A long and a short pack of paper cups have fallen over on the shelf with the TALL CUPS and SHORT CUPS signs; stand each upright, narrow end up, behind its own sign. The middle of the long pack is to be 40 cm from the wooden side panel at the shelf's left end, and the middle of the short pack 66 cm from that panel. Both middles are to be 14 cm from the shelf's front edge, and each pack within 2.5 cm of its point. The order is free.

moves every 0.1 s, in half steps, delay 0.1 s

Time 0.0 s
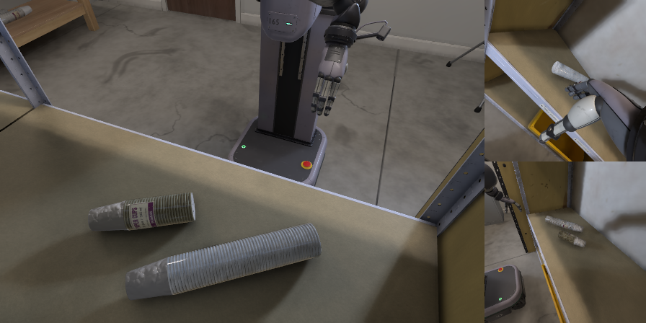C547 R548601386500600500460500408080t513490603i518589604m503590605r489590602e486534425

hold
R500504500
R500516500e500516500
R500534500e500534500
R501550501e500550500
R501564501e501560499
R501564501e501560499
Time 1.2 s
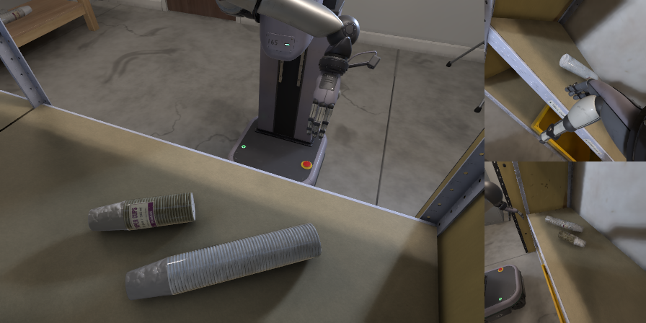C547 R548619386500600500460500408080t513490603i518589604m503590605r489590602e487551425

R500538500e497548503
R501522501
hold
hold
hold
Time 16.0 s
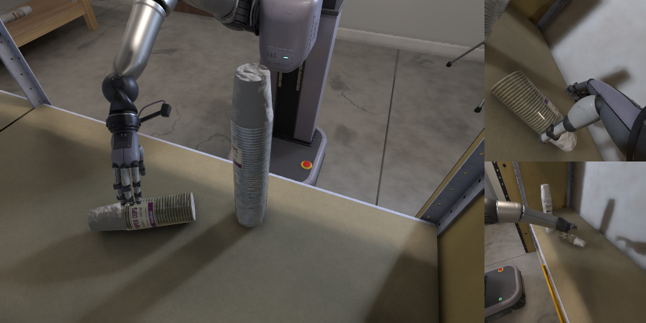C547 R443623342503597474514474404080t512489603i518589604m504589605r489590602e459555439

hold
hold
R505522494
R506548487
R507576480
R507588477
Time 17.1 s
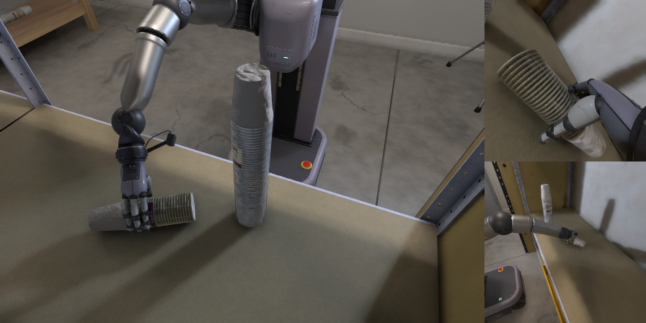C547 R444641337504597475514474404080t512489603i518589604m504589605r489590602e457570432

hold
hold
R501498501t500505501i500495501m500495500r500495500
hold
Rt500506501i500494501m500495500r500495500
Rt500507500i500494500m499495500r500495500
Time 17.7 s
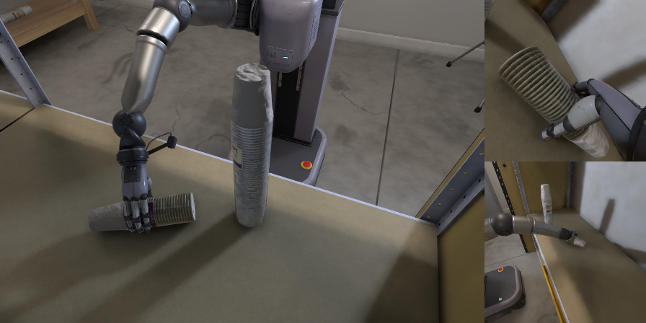C547 R444642337504597474514474404076t513495604i518583605m504584605r489584602e456570432

Rt500506500m499495500r500495500
Rt500505500i500496500m500495500r500495500
Rt500506500i500495500m500495500r500495500
Rt500506500i500495500m500495500r500495500
Rt500503500i500495500m500495500r500494500
Rt500501500i500501500m500495500r501500500
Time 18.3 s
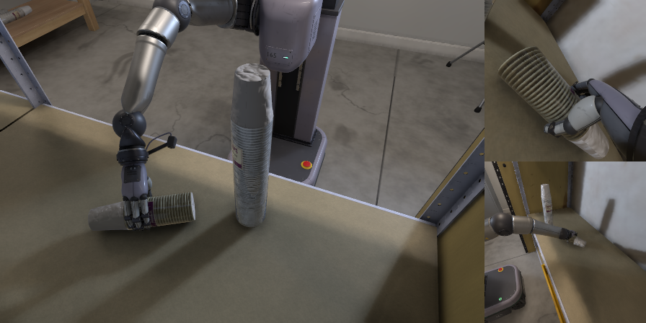C547 R444642337504597474514474404063t513502604i518577605m503578605r489578602e456570432

Rt500513500i500495500m500498500r500498500
Rt501525499i500489500m500496500r500497500
Rt501534496i500483500m500493500r500496500
Rt501532496r500495500
R501486501499500504500t501531495i499482499m500490499
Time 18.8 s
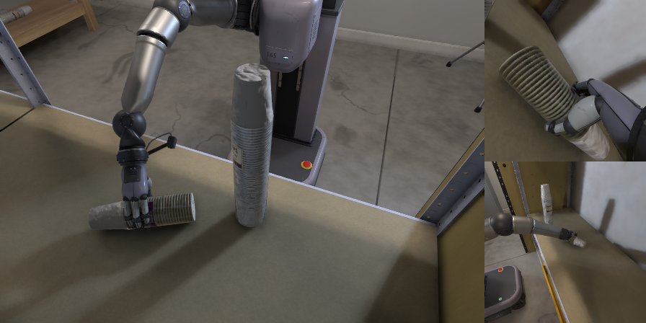C547 R444642337504597475514474404060t513504604i518576605m503576605r489577602e456570432

R503468503499500510500i499481499
R505446507497500521500
R505432512495500533500t500531495
R507428519494500543500
R504434525494500548500
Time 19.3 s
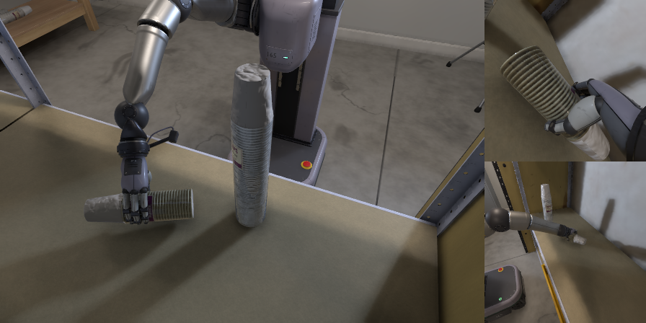C547 R444634338491596473517474405059t514504604i517576605m503576605r489577602e458560435

R505446531494500548500
R503456535496500550500
R504462538493500550500e491462540
R505464539493500550500e489468539
R505468542493500550500e489472536
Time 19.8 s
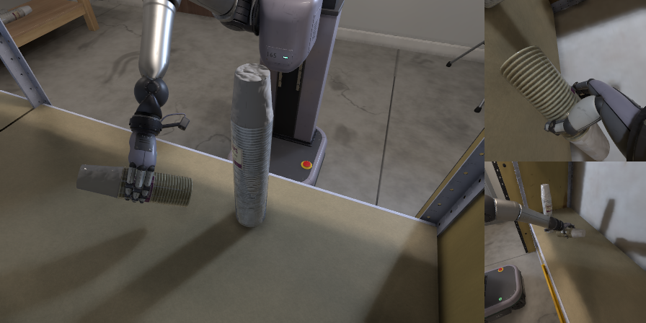C547 R443623344459586469525478406059t514504604i517576605m503576605r489577602e458550443

R504472544494500551500e497472530
R505476545494500551500
R503480545493500550500
R503482545494500548500t499531495m501491499
R501484544494500548500
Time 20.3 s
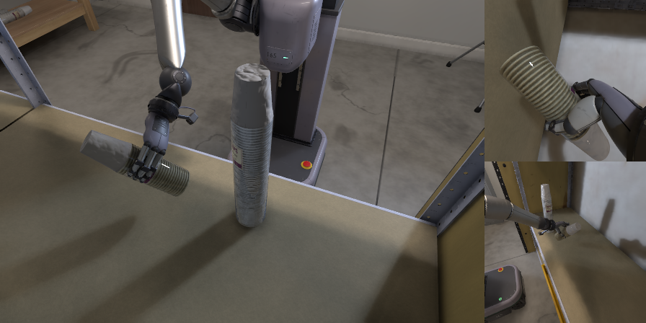C547 R443618352434566465532483407059t514504604i517576605m503576605r489577602e458546448

R501490541493500550500
R502494540493500550500
R502502537493500550500
R500510533494500551500
R500520530494500551500e523522459
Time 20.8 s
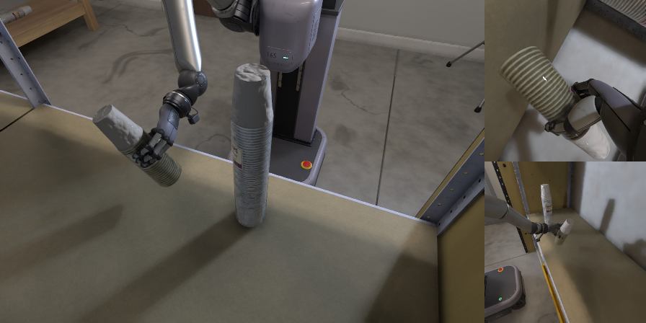C547 R442615361414534462537492408059t513504604i517576605m503576605r489577602e463543446

R500530524493500550500
R498530520494500546500
R499528513494502537500
R500518508496502526500
R502510504498500514500
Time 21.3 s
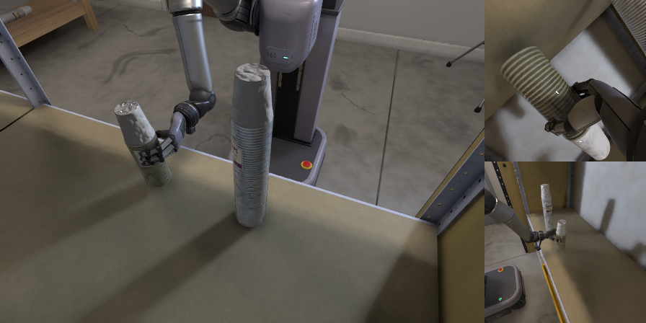C547 R442620365408506462538500408059t513504604i517576605m503576605r489577602e467549438

R501502501
hold
hold
hold
R500504500
R500508500500500497500
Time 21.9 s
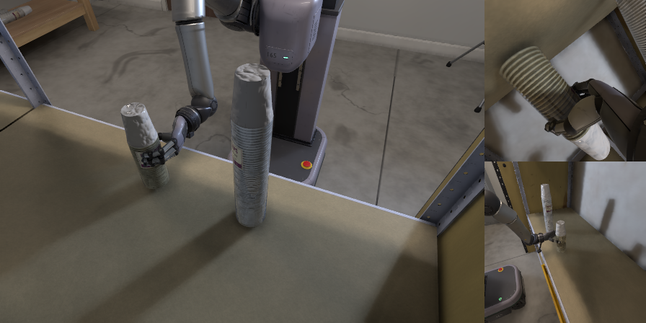C547 R442621366408500462538501408059t513504604i517576605m503576605r489577602e468551436

R499512499
R500512500t498531495i501482499
R501512499
R503512500
R503514500
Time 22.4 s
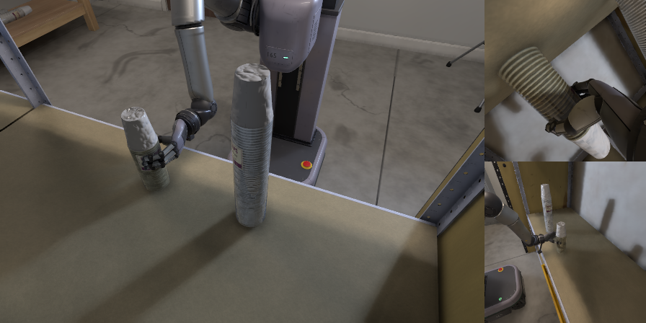C547 R441624365408501462538501408059t511504604i518575605m503576605r489577602e468553435

R501498501
Rt503531495i500482499
hold
hold
hold
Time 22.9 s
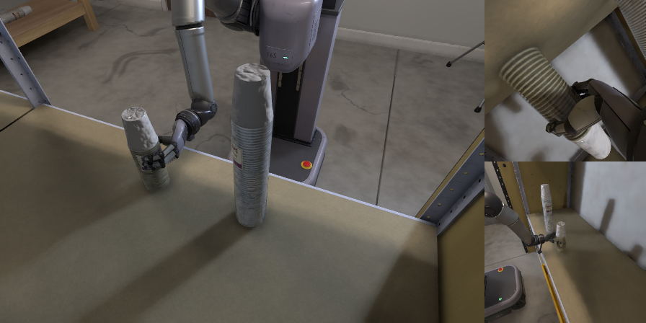C547 R441624365408501462538501408059t511504604i518575605m504576605r489577602e468553434

hold
Rt502523498i499487500m500493500r500495500
R504498501t500508500i500495500m500498500r500498500
Rt500499500i500501500m500501500r500501500
Rt499498500i500502500m500502500r500503500
R504498501t499498500i500503500m500504500r500504500
R506498503t499497500i500504500m500505500r500505500
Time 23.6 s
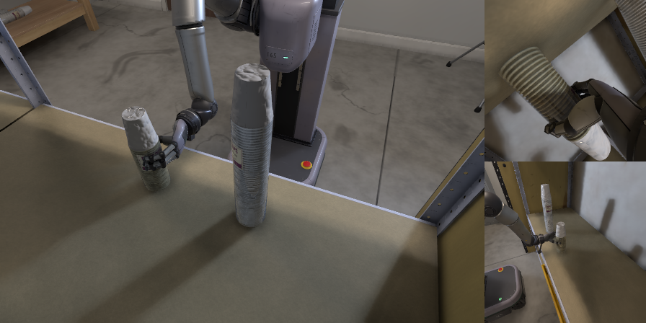C547 R442624365408501462538501408064t512501604i518578605m504578605r489579602e468553434

R506498503t500488499i500510499m500511500r500511500
R509498505t501488499i500510499r500509500
R519498509
R535498515t501498500
R559498524i499500500m500501500
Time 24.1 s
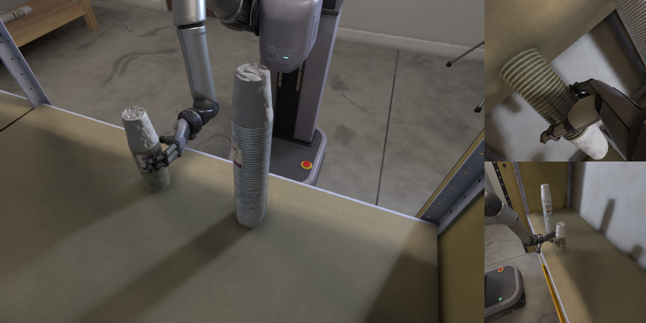C547 R444624366408501462538501408080t512489603i518589604m504589605r489590602e469552434

R577498531
R587498538
R586498536e531496490
R572498530
R554500521
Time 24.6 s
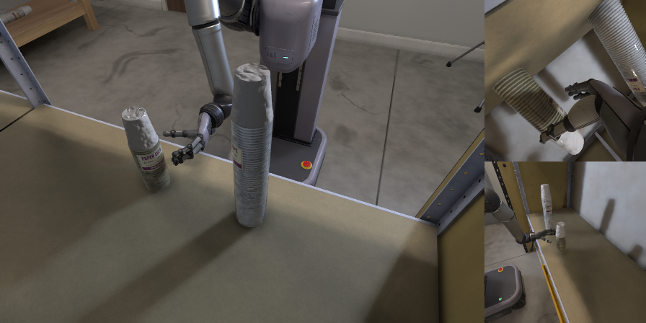C547 R457624372408501461539501408080t512490603i518589604m503589605r489590602e475551433

R532500512
hold
hold
hold
R501498501
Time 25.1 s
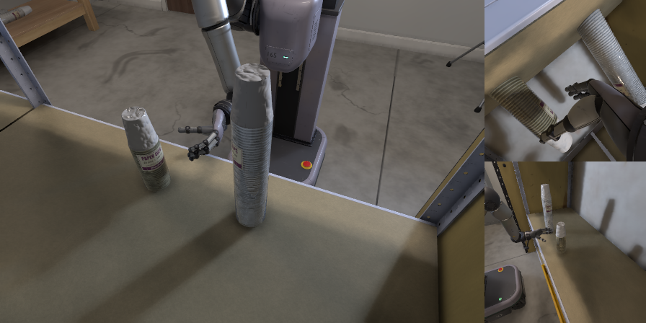C547 R464624375408501462538501408080t512490603i518589604m503589605r489590602e477551432

hold
hold
hold
hold
hold
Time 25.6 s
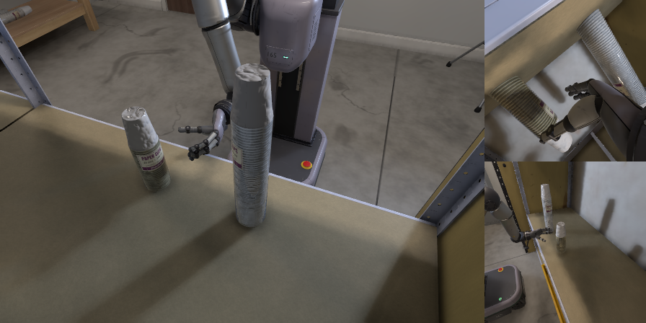C547 R464624375408501462538501408080t512490603i518589604m503589605r489590602e477551432

hold
hold
hold
hold
hold
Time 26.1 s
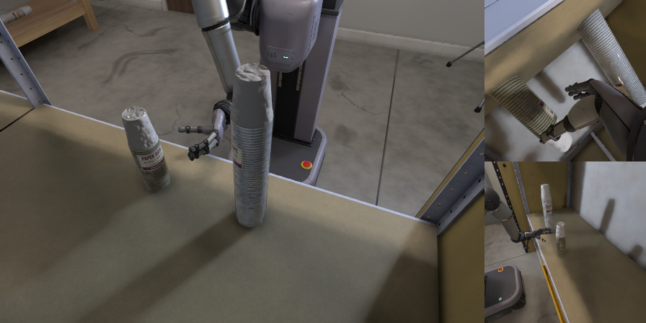C547 R464624375408501462538501408080t512490603i518589604m503589605r489590602e477551432

done
